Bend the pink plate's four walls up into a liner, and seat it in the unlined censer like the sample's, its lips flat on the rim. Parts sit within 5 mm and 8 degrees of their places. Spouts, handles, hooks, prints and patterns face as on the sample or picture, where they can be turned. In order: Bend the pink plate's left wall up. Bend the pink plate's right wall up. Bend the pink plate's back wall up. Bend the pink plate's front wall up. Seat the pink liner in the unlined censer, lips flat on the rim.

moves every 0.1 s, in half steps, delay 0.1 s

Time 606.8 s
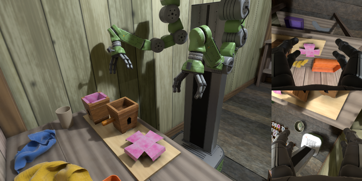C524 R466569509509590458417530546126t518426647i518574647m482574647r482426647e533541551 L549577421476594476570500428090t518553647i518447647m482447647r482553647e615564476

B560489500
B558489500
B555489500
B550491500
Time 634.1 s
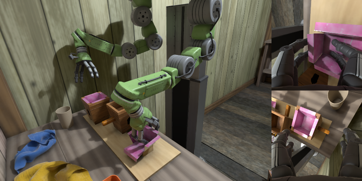C524 R420569480509590458417530546126t518426647i518574647m482574647r482426647e485541520 L505609396532590529434543438049t517544645i518479646m482477647r482544645e545546426

Li500494500m500494500
hold
hold
hold
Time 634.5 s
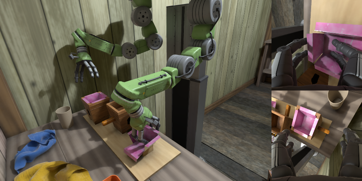C524 R420569480509590458417530546126t518426647i518574647m482574647r482426647e485541520 L505609396532590529434543438057t517544645i518472647m482470647r482545645e544546426

L508508506i500495500m500496500
L506500505t500502500
L503480505504500498500i500495500m500496500
L499460502500500500500i500495500m500496500
L489452489496500505500i500495500m500496500
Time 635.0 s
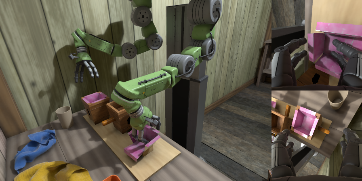C524 R420569480509590458417530546126t518426647i518574647m482574647r482426647e485541520 L505607396533590530435545439063t517546645i518467647m482466647r482547646e544544426

L476462476495500506500i500495500m500496500e482468484
L460486461495500506500i500495500m500496499e463476469
L444510448495500506500
L437524441495500506500m500497500
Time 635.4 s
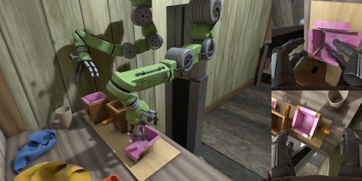C524 R420569480509590458417530546126t518426647i518574647m482574647r482426647e485541520 L500600392529592527433540437069t517546645i518461647m482462647r482547646e541538424

L437526441493500505500
L453530456493500505500
L471534472
L492538491
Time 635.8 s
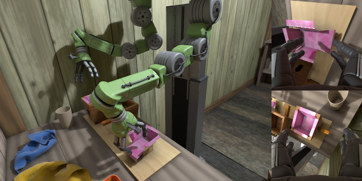C524 R420569479509590458417530546126t518426647i518574647m482574647r482426647e485541520 L488606380527593525432537437071t517546645i518460647m482459647r482547646e530539414

L508540503
L516536512
L516528512
L511524509
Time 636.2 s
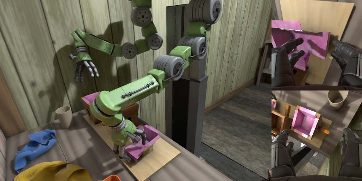C524 R420569480509590458417530546126t518426647i518574647m482574647r482426647e485541520 L487614380526593524432536436071t517546645i518460647m482459647r482547646e530543414

L508522506
L506518502
L508516503
Lm500502500
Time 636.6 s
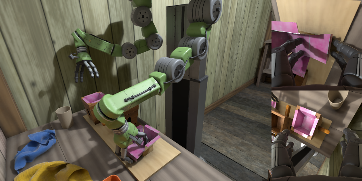C524 R420569480509590458417530546126t518426647i518574647m482574647r482426647e485541520 L488617380526594524432535436073t517546645i518458646m482457646r482547646e530545414

L509516505499500502500m500503500
hold
L509514505
Lt501495501i500503501r500495500
Lt501496501i500502500m500502500r500496500
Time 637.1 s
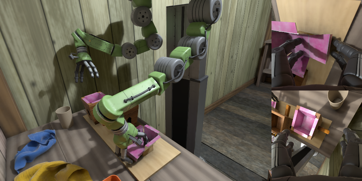C524 R420569480509590458417530546126t518426647i518574647m482574647r482426647e485541520 L488617380526593524432536436073t517546645i518457646m482456646r482547646e530545414

Lt501496501r500496500
Lt500495501r500497501
Lt500495501i500502501m500502501r500497501
Lt500495501r500497501
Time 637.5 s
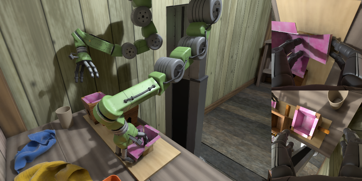C524 R420569480509590458417530546126t518426647i518574647m482574647r482426647e485541520 L488618380526593524432536436067t518540646i518457645m482456645r482542646e530545414

Lt500494500r500496500
hold
hold
hold
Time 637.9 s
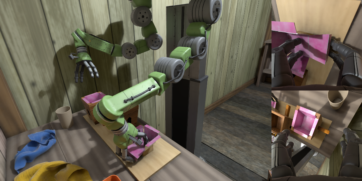C524 R420569480509590458417530546126t518426647i518574647m482574647r482426647e485541520 L488618380526593524432536436064t518536647i518456645m482455646r482538647e530545414

L509510505493500509500r500495501
L511506506485500516500
L512502507480500522500i500503501r500494501
L514502508476500524500r500494500
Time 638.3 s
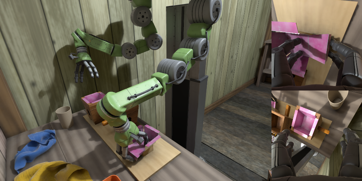C524 R420569480510590458417530546126t518426647i518574647m482574647r482426647e485541520 L488617380520596519430528434064t518535647i518455645m482455646r482534647e533548417

L514502508475500526500r500492499
L513502510473500527500r500492499
L514504508472500529500
L515504510471500531500
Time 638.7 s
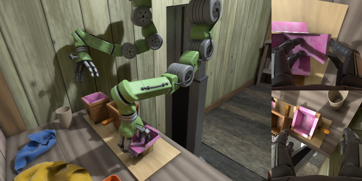C524 R420569480510590458417530546126t518426647i518574647m482574647r482426647e485541520 L489614381503600503427504432063t518534647i518456646m482455645r482530647e544556426

L515506510472500529500
L514506508474500530500t500498500
L512508507475500529500t500497500
L512508507475500526500t500497500
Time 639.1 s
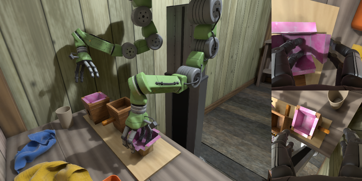C524 R420569480510590458417530546126t518426647i518574647m482574647r482426647e485541520 L490611382484598485429478433059t518533647i518458645m482458645r482528647e557563437

L511510506477500523500t500497500
L509510505481500521500t500497500
L506512502487500513500
hold
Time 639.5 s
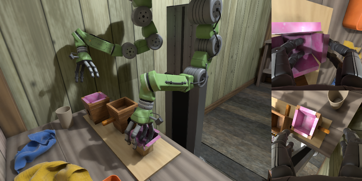C524 R421569480509590458417530546126t518426647i518574647m482574647r482426647e485541520 L491610383471592473433460437053t518530647i518461645m482460645r482526647e568568446

Lm500499501r500498500
L501516498498500503500t500498500r500496499
Lt500497500r500495499
Lt500496500i500498501
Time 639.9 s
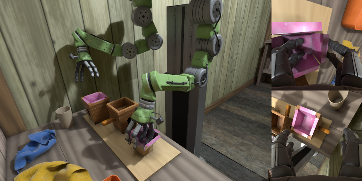C524 R421569480509590458417530546126t518426647i518574647m482574647r482426647e485541520 L491609383470591472434459438052t518529647i518461645m482460645r482525647e569568447

Lt500496500
hold
hold
hold
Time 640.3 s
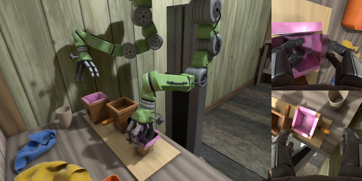C524 R421569480509590458417530546126t518426647i518574647m482574647r482426647e485541520 L491609383470591472434458438049t518525647i518461645m482460645r482522646e569568447

Lt500502500i500501500m500501500r500503500
Lt500503500i500501500m500500501r500504501
Lt500504500i500499500m500499500
hold
L501512498i500496501m500495501r500501500
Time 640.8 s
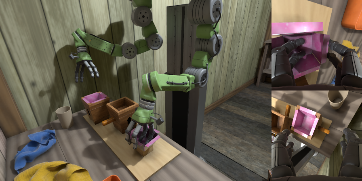C524 R420569480509590458417530546126t518426647i518574647m482574647r482426647e485541520 L491610383469591471434458438050t518529647i518463645m482463645r482525647e569568447

Lt500498500
L504510501
hold
hold
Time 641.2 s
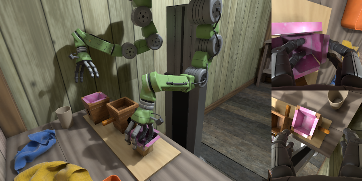C524 R420569480509590458417530546126t518426647i518574647m482574647r482426647e485541520 L491610383469591471434458438049t518529647i518464645m482464645r482526647e569568447

hold
Lt500493499r500499500
Lt500490498
Lt501488497
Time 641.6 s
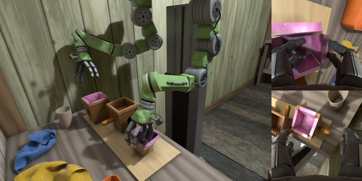C524 R420569480509590458417530546126t518426647i518574647m482574647r482426647e485541520 L491610383469591471434458438046t518525647i518464645m482464645r482526647e570568448

Lt501491497
Lt501497499
Lt500505501
hold
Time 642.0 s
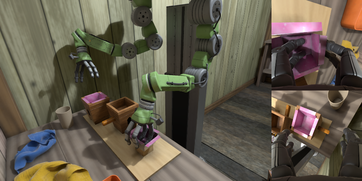C524 R420569480509590458417530546126t518426647i518574647m482574647r482426647e485541520 L491610383469591471434458438037t519517645i518464645m482464645r482525647e570568448

hold
Lt499506502
Lt499503501
hold
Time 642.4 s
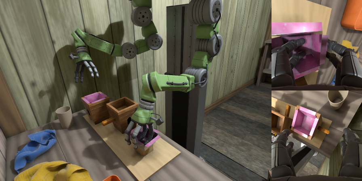C524 R420569480509590458417530546126t518426647i518574647m482574647r482426647e485541520 L491610383469591471434458438045t519525647i518464645m482464645r482525647e570568448

hold
Lt500510500r500507500
Lr500507501
Lt500511500r500507500
Lt500510500r500507500
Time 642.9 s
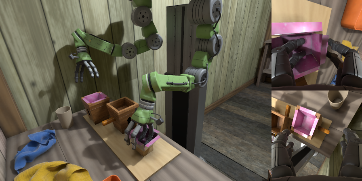C524 R420569480509590458417530546126t518426647i518574647m482574647r482426647e485541520 L491610383469591471434458438054t518534647i518464645m482464645r482530647e570568448

Lr500506500
Lr500506500
Lr500506500
hold
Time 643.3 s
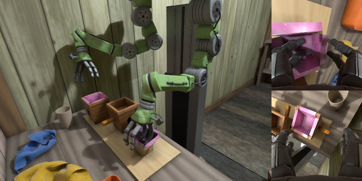C524 R420569480509590458417530546126t518426647i518574647m482574647r482426647e485541520 L491610383469591471434458438062t518542647i518464645m482464645r482537647e570568448

hold
hold
L501498498
L498488499
L498486499r500502500
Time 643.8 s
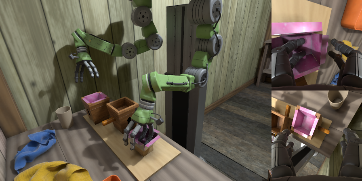C524 R420569480509590458417530546126t518426647i518574647m482574647r482426647e485541520 L491610383469591471434458438063t518542647i518463645m482463645r482541647e569568447

hold
hold
hold
hold
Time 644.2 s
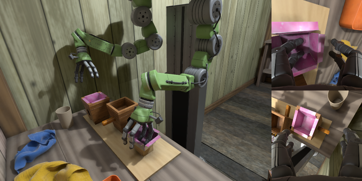C524 R420569480509590458417530546126t518426647i518574647m482574647r482426647e485541520 L490608382469591471434458438067t518542647i518460646m482459646r482542647e569568447

L502488501502498501500t500502500i500496501m500497501r500502500
L501476498502494501500t500508500i500490501m500491501r500508500
L501458498503488502500t500513500i500485501m500486501r500513500
L502448501505486504500t500517500i500483500m500483500r500517499
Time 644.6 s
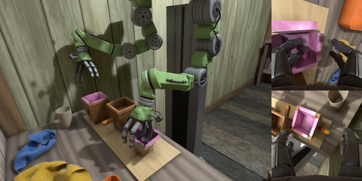C524 R420569480509590458417530546126t518426647i518574647m482574647r482426647e485541520 L490606382469591471435458436074t518545647i518456647m482455647r482545647e569567447

L503446502506482505500t500514500i500482500m500482500r500518499
L505456504508478506500t500517499i500482499m500482499r500518499
L505472504511470509500t500511500i500486499m500487499r500514499
L505488504513466510500r500508500
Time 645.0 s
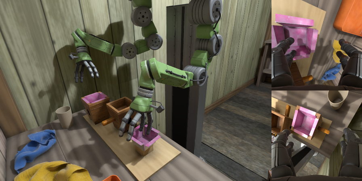C524 R420569480509590458417530546126t518426647i518574647m482574647r482426647e485541520 L491596383470591471446458427116t518565647i518433647m482433647r482566647e567565445

L508500503513462510500t500505500
L508502506513462510500t500503500
L508502506514462511500
L508500506514462511500
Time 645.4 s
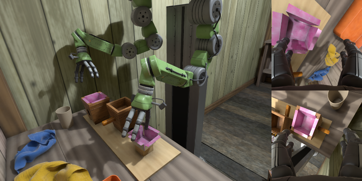C524 R420569480509590458417530546126t518426647i518574647m482574647r482426647e485541520 L492595383471591471470463412126t518575647i518425646m482426646r482575646e567566445

L508500506514462511500
L508502506513462510500
L506502505513460510500
L506500505513460510500
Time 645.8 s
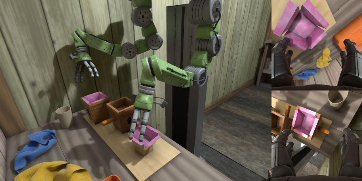C524 R420569480509590458417530546126t518426647i518574647m482574647r482426647e485541520 L493595385471592472498471404126t518575647i518425646m482426646r482575647e567566446

L506500505514462511500
L508502506514462511500
L508502506513462513500
L508500506511462511500
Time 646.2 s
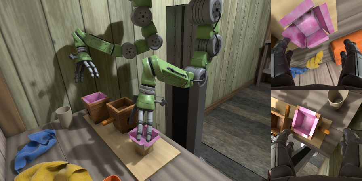C524 R420569480509590458417530546126t518426647i518574647m482574647r482426647e485541520 L494595386472592473527481406126t518575647i518425646m482426646r482575647e568567446

L508502506513462510500
L506502505513462510500
L506502505513464510500
L508506503513466510500
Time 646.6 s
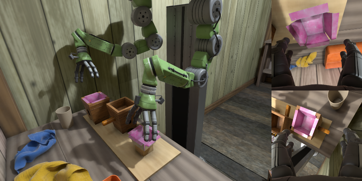C524 R420569480509590458417530546126t518426647i518574647m482574647r482426647e485541520 L495596387472592474553492416126t518575647i518426646m482426646r482575647e568568447

L508514503509476507500
L505524504505486504500
L503528502
L502528501
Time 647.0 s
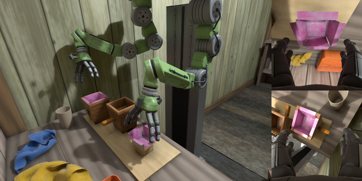C524 R420569480509590458417530546126t518426647i518574647m482574647r482426647e485541520 L496599387472593475568500427126t518575647i518426646m482426646r482575647e570569448

L502520501
L502512501
L503504500
hold
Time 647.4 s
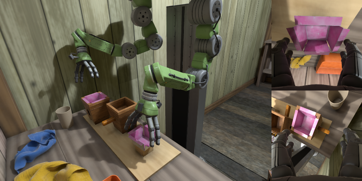C524 R420569480509590458417530546126t518426647i518574647m482574647r482426647e485541520 L496603387472593475568500427126t518575647i518426646m482426646r482575647e570570448

hold
L502500501
Lt500497500i500504501m500504501r500497500
Lt500494500i500506501m500506501r500494500
hold
Lt500496500i500504500m500505500r500496500
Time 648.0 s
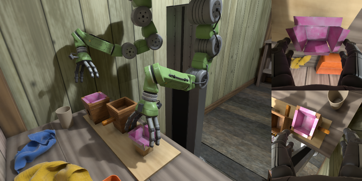C524 R420569480509590458417530546126t518426647i518574647m482574647r482426647e485541520 L496604387472593475568500427126t518571647i518429647m482429647r482571647e571570448

Lt500497500i500503500r500497500
Li500501500m500499500r500499500
Lt501500500i500501500m500501500r500498500
Li500502500r500498500
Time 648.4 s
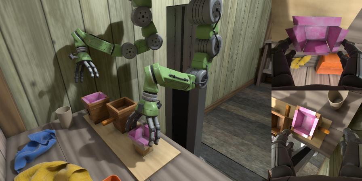C524 R420569480509590458417530546126t518426647i518574647m482574647r482426647e485541520 L496604387472593475568500427118t518567647i518433647m482434647r482566647e571570448

L502498501m500503500
L502492501t500499500i500502500m500502500r500499500
L502482501r500499500
L500460503t500498500i500502500m500501500r500499500
